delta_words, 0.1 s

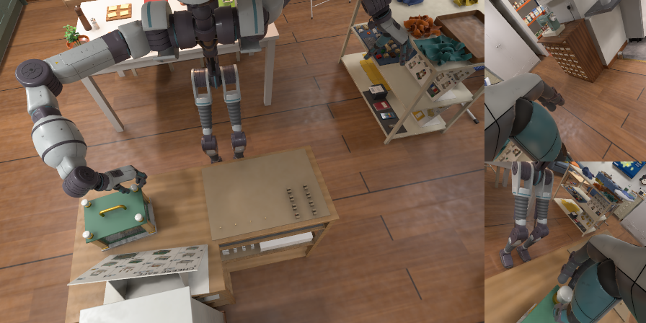R -498 1026 510, 0 100 0, 77 0 64, 34, tips 22 31 153, 34 85 155, 9 85 155. L 572 800 980, 1 100 0, -96 1 27, 119, tips 22 14 152, 30 -130 154, 6 -130 154. Base. Camera 1210, -3 86 52, 100 4 0

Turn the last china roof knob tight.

R near 1 tipaway 0 close 1t500502500i500498500m500498500 L right 1 near 1 B500500500
